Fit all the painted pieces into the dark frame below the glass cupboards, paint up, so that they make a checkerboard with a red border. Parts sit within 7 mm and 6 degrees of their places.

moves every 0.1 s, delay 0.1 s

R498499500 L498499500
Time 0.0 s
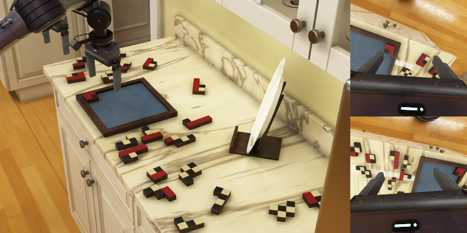C534 R447716610500600500430500572110e423627540 L396726688500600500430500572110e322639689

hold
R500499498
R502498494500499499500
R505497491
R507496488501498498500
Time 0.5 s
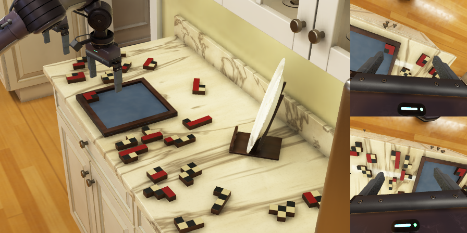C534 R449716608501600500430500571110e423627539 L396726688500600500430500572110e322639689

R509496485501497498500e496498491
R510497481501497498500e495498490
R511497478501496498500e495499487
R511497476501495498500
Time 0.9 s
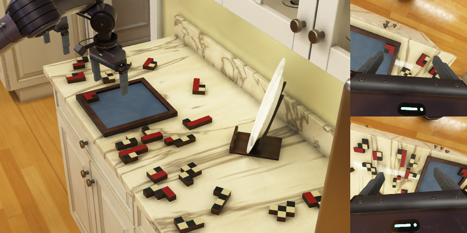C534 R454714600503600502426501567110e420627531 L396726688500600500430500572110e322639689

R511498474501495498500
R510500472501494498500e494503481
R509501470501493498500e492503480
R506503470502492499500e493507478
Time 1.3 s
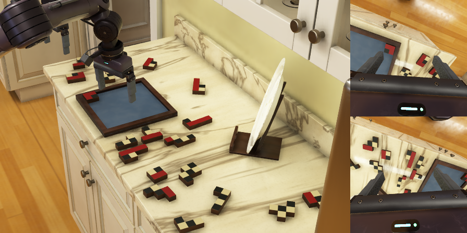C534 R459715588506600505420502560110e417629521 L396726688500600500430500572110e322639689

R503507471502491500500e494511478
R501510473502489500500e494513478
R498513476503488500500e494516478
R494516480504486500500
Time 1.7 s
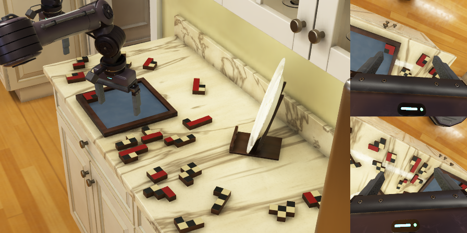C534 R461719576504599510411499546110e414636509 L396726688500600500430500572110e322639689

R490520484504484501500
R486522490505482501500e499524484
R483524496506480501500e500529484
R480525503506478501500e503531488
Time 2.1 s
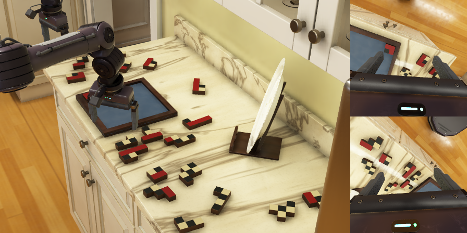C534 R456730571498598519402494519110e412647500 L396726688500600500430500572110e322639689

R477526509506476501500e506533492
R474525515507474500500e507534495
R472523521508472499500e509535500
R469521526509470498500e510535502
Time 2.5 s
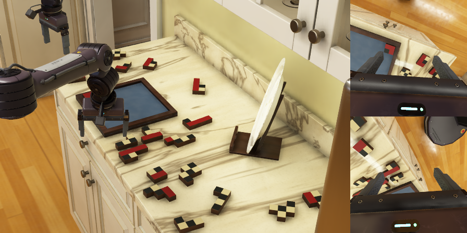C534 R445741578488596527402494479110e414660497 L396726688500600500430500572110e322639689

R467519529509468497500e513533508
R467515532509466496500e516529513
R466513532509466495500e517526517
R465510532508465494500e518523519
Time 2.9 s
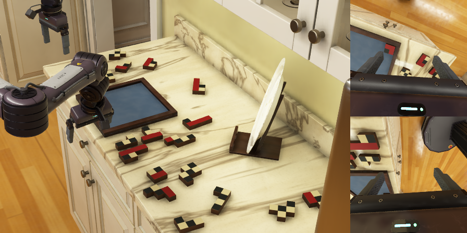C534 R431749592478592532426505433110e419672501 L396726688500600500430500572110e322639689

R466507530508464493500e518518522
R467505527508464492500e518513524
R468505523507464492500e518508526
R471503519506465491500e517504527
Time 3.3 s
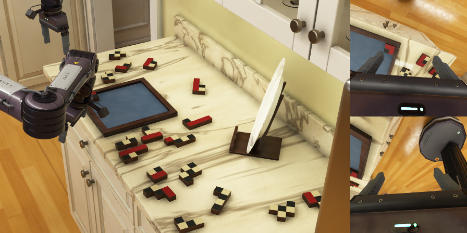C534 R417752604472592528474521406110e427678512 L396726688500600500430500572110e322639689

R474502515506466490500e515500526
R477503511505466490500e514495526
R481503508504467489500e513492526
R485502504503469489500e513489527
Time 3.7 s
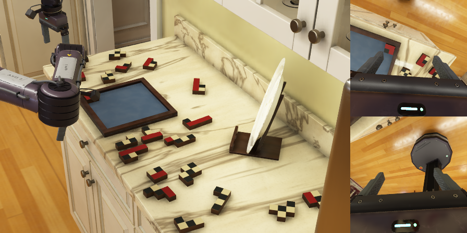C534 R407754609474594520529528408110e433676523 L396726688500600500430500572110e322639689

R489502501501470490500e510487525
R492502499500472490500e509487524
R495502497500474490500e506484522
R498501495499476491500e505484519
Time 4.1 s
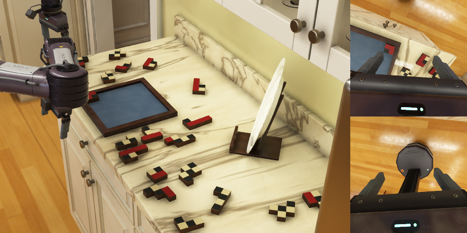C534 R404755609482598511569521430110e436670532 L396726688500600500430500572110e322639689

R501500494499479491500e503484516
R502501493498481492500e502485516
R503500493498483493500e501486514
R504499494498485494500e500487513
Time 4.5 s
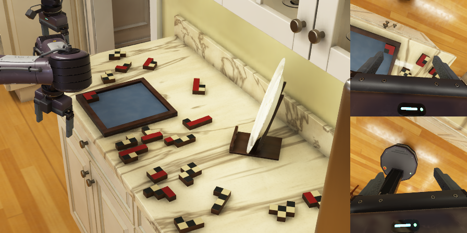C534 R405755606490599505587511452110e437665537 L396726688500600500430500572110e322639689

R505499494498487494500e500488510
R504499494498490495500e499490510
R503499495498492496500e500491507
R502499497499494497500e500494505
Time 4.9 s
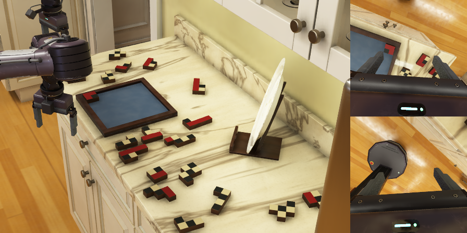C534 R408755604499600501595502470110e437658541 L396726688500600500430500572110e322639689

R501499498499497498500
hold
hold
hold
hold
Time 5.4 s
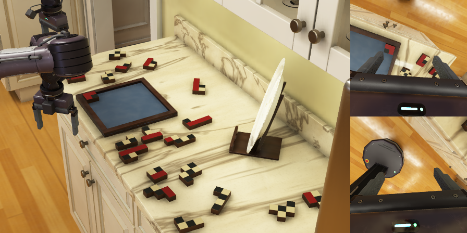C534 R408755603500600500596500472110e437657542 L396726688500600500430500572110e322639689

hold
R497499500
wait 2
L498502500500500500485
L498514500
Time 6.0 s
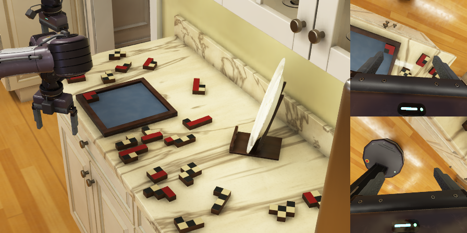C534 R408755603500600500596500472110e437657542 L396726688500600500430500572110e322639689

L499529499500500499460
L499545499500500499460
L498554500500500500460e511528505
L498555500500500500461e512532504
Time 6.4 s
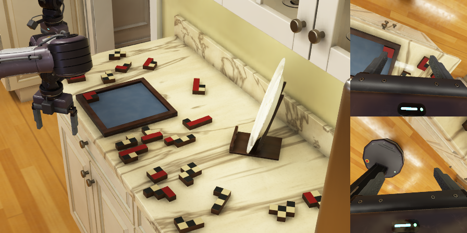C534 R408755603500600500596500472110e437657542 L396741688500600500431500572079e325649692

L499548500500500499466e509536505
R498499499 L499537499
L498524500
L498511499e503511500
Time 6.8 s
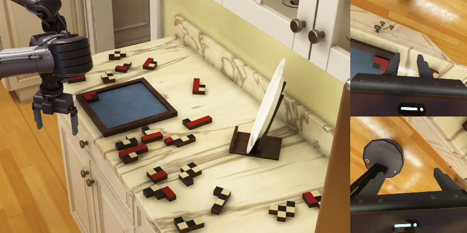C534 R408755603500600500596500472110e437657542 L396761688500600500430500572038e328660694

Le502507500
hold
hold
hold
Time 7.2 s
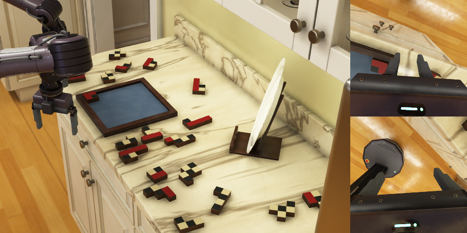C534 R408755603500600500596500472110e437657542 L396763688500600500430500572038e328662694

hold
L497499500
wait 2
L498499499
hold
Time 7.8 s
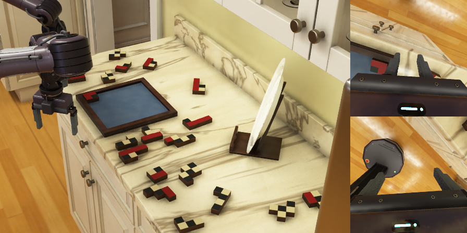C534 R408755603500600500596500472110e437657542 L395763688500600500431500572038e327661694

hold
B502500501
B506502502
B512504504
L499500502 B519505507
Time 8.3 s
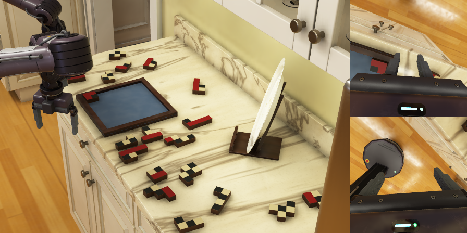C534 R409755604500600500596500473110e438657545 L396762689501600500430500572038e328662697

B526507510
B531509512
B535510513
B539511515
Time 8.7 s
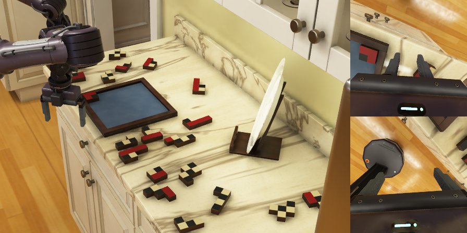C534 R414755619500600500597500476110e446657562 L399763704500600500428500569038e331662709

B542512516
B544513516
B546513517
B547514518
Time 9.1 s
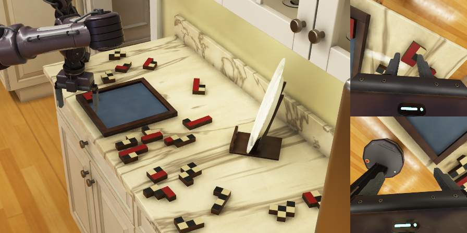C534 R422755641500600500598500481110e457657586 L402762725500600500425500566038e334661728

B547514518
B545513517
B543512516
B540511515
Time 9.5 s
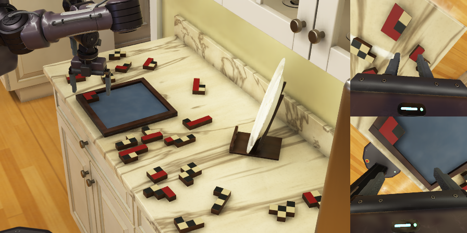C534 R429755666500600500599500486110e467657613 L404763749500600500421500561038e336661747

B536510513
B531509512
B526507510
B520505508
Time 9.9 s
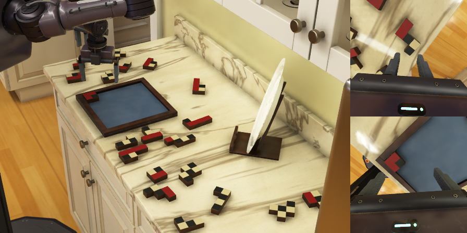C534 R433755685500600500600500490110e473657631 L405762766500600500419500558038e337661761

B514504505
B507502503
hold
hold
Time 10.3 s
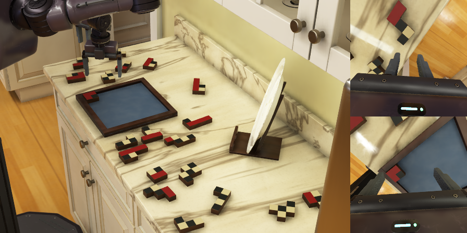C534 R434755691500600500600500492110e475657636 L406763772500600500418500557038e337661765

hold
hold
hold
hold
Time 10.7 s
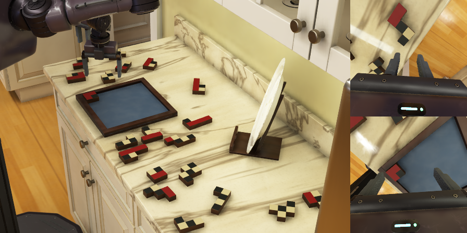C534 R434755690500600500600500492110e474657636 L405762771500600500418500557038e337661764

hold
hold
hold
hold
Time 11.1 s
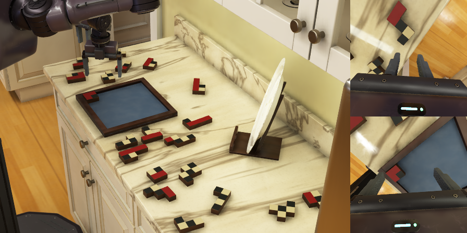C534 R434755691500600500600500492110e475657636 L406762772500600500418500557038e337661764

R514501502500500500496 L489500504500511500500
R531502505500500500488 L477500510500524500500
R545503506 L468499514500535500500
R554504507500500500481 L460499517500543500500
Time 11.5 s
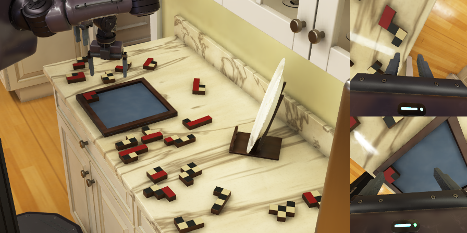C534 R441756692500600500600500492110e475658633 L401762774500600500429500571038e334660766

R559504507 L457499518500547500500e465495508
R560504508500500499482 L457499519500548500500e464504508
R560504508 L457500519500548500500e464506506
R559504509500500499492 L457500519500548500500e466503503
